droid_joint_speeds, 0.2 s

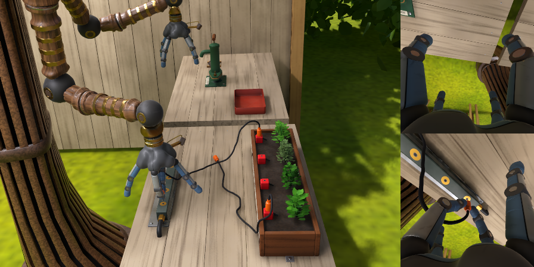R joints 71 -18 -21 111 -6 -92 58, 332 -472 891, 2 -3 -100, -34 -94 2, 11, tips 0 -14 179, 124 0 174, 3 16 180, -115 0 177. L joints 67 32 -73 102 32 -109 140, 610 368 1065, 0 0 -100, 57 -82 0, 195, tips 0 110 179, 110 0 179, 0 -110 179, -110 0 179. Torso joints 646. Base. Camera 161 -1708 1731, 22 86 -46, 96 -28 -6

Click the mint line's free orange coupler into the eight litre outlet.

[0.00, -0.01, 0.02, -0.08, 0.03, 0.12, -0.01, 1.00, 0.000, 0.000, 0.000, 0.000, 0.000, 0.000, 0.000, 0.000, 0.000, 0.000, 0.000, 0.000, -0.01, 0.00, 0.00, 0.00, 0.00, 0.00, 0.00, 0.00, 0.000, 0.000, 0.000, 0.000, 0.000, 0.000, 0.000, 0.000, 0.000, 0.000, 0.000, 0.000, 0.000, 0.000, 0.000, 0.00]
